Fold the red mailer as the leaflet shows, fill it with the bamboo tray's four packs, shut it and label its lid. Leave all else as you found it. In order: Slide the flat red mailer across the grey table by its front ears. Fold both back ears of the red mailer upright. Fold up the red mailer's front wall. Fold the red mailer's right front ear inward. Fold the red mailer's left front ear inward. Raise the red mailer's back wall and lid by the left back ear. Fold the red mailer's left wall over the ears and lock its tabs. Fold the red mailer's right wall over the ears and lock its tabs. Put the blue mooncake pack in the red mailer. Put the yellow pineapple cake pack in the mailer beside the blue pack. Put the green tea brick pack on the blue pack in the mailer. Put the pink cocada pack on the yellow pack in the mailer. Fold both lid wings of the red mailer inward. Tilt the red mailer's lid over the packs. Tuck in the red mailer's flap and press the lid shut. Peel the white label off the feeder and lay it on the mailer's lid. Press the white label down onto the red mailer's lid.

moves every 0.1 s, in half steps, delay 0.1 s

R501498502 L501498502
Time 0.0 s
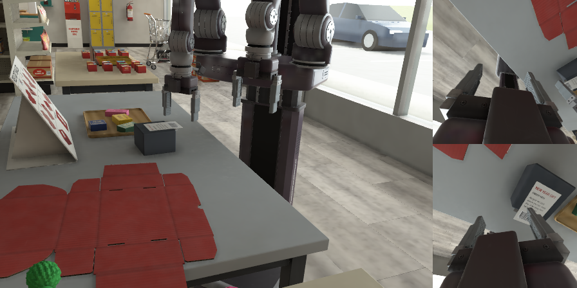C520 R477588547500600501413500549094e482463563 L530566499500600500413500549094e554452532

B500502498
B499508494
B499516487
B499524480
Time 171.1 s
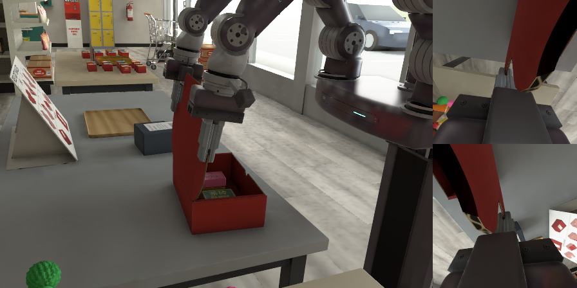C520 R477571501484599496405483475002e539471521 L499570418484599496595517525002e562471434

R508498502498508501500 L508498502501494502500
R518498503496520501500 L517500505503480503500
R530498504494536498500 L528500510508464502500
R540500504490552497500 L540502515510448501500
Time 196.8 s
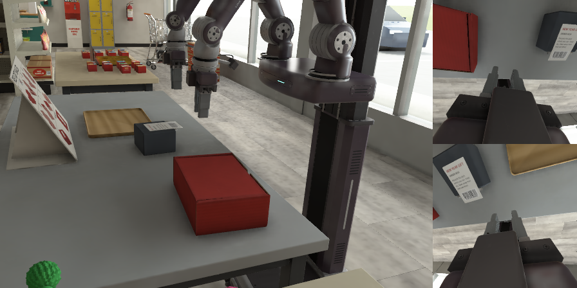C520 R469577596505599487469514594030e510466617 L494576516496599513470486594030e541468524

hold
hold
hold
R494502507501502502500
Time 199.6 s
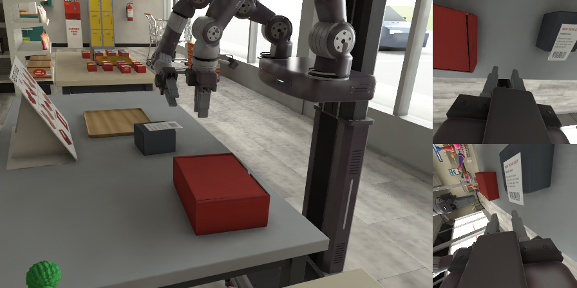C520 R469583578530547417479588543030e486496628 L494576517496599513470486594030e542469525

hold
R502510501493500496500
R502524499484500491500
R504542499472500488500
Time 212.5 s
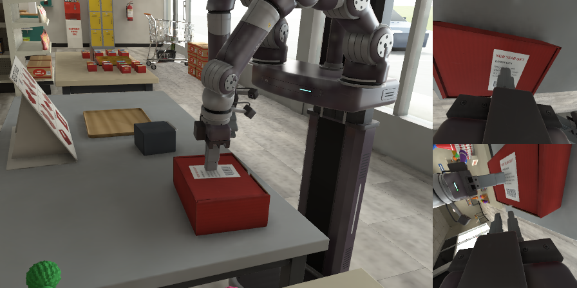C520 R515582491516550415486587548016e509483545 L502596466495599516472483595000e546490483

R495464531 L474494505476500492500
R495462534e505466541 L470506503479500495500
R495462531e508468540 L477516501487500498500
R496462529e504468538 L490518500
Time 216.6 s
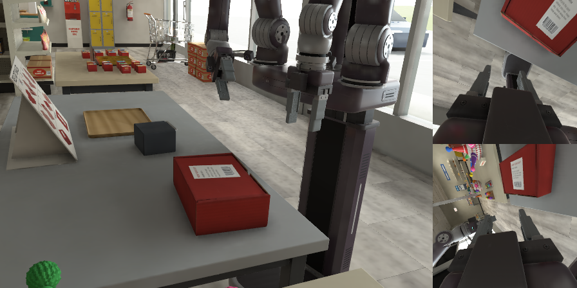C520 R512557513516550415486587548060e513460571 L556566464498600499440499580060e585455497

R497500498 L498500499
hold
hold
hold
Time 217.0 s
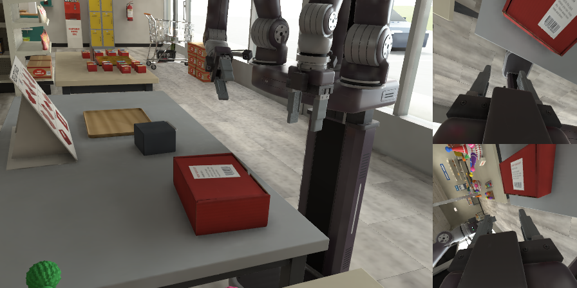C520 R511557513516550415486587548060e513460571 L555566464500600500440500580060e585455497

hold
hold
hold
hold
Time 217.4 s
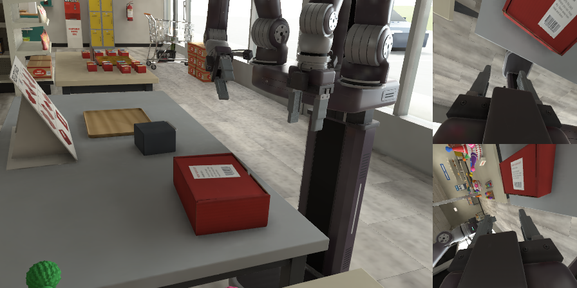C520 R511557513516550415486587548060e513461571 L555566464500600500440500580060e585455497

hold
hold
hold
hold
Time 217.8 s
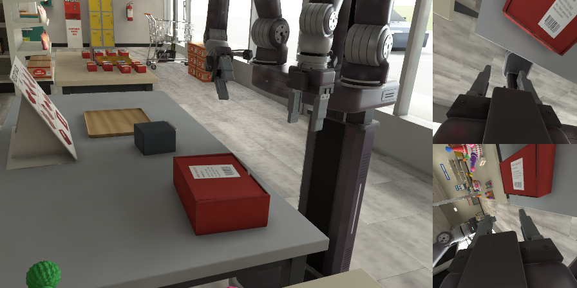C520 R511557513516550415486587548060e513461571 L555566464500600500440500580060e585455497

hold
hold
hold
hold
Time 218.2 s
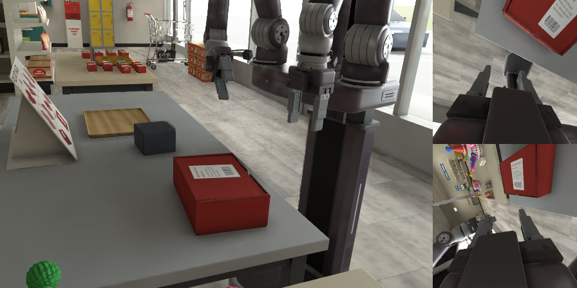C520 R511557513516550415486587548060e513461571 L555566464500600500440500580060e585455497

done
